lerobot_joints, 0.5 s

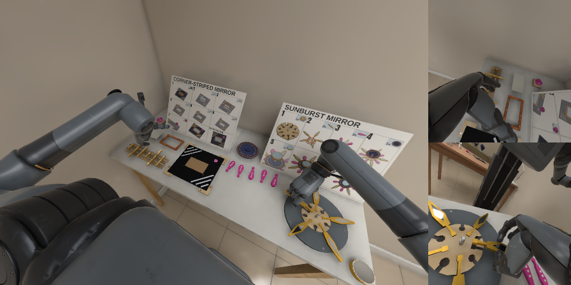R joints 50 37 -53 84 102 -102 -97, 475 -111 36, -12 -3 -99, -87 49 8, 8, tips 16 28 108, 25 60 110, 6 44 64, -14 42 56. L joints -41 63 40 127 -135 88 -28, 375 509 164, 70 7 -71, 53 -72 45, 96, tips 17 13 122, 29 -106 123, 6 -107 125, -18 -107 121. Torso joints 639. Base. Camera 117 43 612, 57 36 -74, 54 -84 0
{"right_j1.pos": 49.8, "right_j2.pos": 37.2, "right_j3.pos": -52.6, "right_j4.pos": 83.7, "right_j5.pos": 101.7, "right_j6.pos": -102.4, "right_j7.pos": -96.6, "right_grip.pos": 8, "right_thumb_x.pos": 15.9, "right_thumb_y.pos": 28.1, "right_thumb_z.pos": 108.0, "right_index_x.pos": 25.1, "right_index_y.pos": 60.4, "right_index_z.pos": 110.0, "right_middle_x.pos": 5.6, "right_middle_y.pos": 43.8, "right_middle_z.pos": 63.8, "right_ring_x.pos": -13.5, "right_ring_y.pos": 42.3, "right_ring_z.pos": 56.4, "left_j1.pos": -41.3, "left_j2.pos": 63.0, "left_j3.pos": 40.3, "left_j4.pos": 127.4, "left_j5.pos": -135.1, "left_j6.pos": 87.9, "left_j7.pos": -27.6, "left_grip.pos": 100, "left_thumb_x.pos": 16.9, "left_thumb_y.pos": 12.7, "left_thumb_z.pos": 122.0, "left_index_x.pos": 29.1, "left_index_y.pos": -106.0, "left_index_z.pos": 123.5, "left_middle_x.pos": 5.6, "left_middle_y.pos": -106.9, "left_middle_z.pos": 124.6, "left_ring_x.pos": -18.0, "left_ring_y.pos": -107.0, "left_ring_z.pos": 121.0, "t1.pos": 638.8, "forward.pos": 0.0, "left.pos": 0.0, "turn_left.pos": 0.0}

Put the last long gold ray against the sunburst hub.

{"right_j1.pos": 49.4, "right_j2.pos": 36.8, "right_j3.pos": -53.0, "right_j4.pos": 83.1, "right_j5.pos": 100.8, "right_j6.pos": -101.9, "right_j7.pos": -97.1, "right_grip.pos": 0, "right_thumb_x.pos": 17.8, "right_thumb_y.pos": 36.9, "right_thumb_z.pos": 104.6, "right_index_x.pos": 24.2, "right_index_y.pos": 50.1, "right_index_z.pos": 104.4, "right_middle_x.pos": 5.6, "right_middle_y.pos": 43.9, "right_middle_z.pos": 63.7, "right_ring_x.pos": -13.4, "right_ring_y.pos": 42.3, "right_ring_z.pos": 56.4, "left_j1.pos": -41.3, "left_j2.pos": 63.0, "left_j3.pos": 40.3, "left_j4.pos": 127.4, "left_j5.pos": -135.1, "left_j6.pos": 87.9, "left_j7.pos": -27.6, "left_grip.pos": 100, "left_thumb_x.pos": 16.8, "left_thumb_y.pos": 12.6, "left_thumb_z.pos": 122.0, "left_index_x.pos": 29.1, "left_index_y.pos": -105.9, "left_index_z.pos": 123.5, "left_middle_x.pos": 5.6, "left_middle_y.pos": -106.9, "left_middle_z.pos": 124.6, "left_ring_x.pos": -18.0, "left_ring_y.pos": -107.0, "left_ring_z.pos": 121.0, "t1.pos": 638.8, "forward.pos": 0.0, "left.pos": 0.0, "turn_left.pos": 0.0}
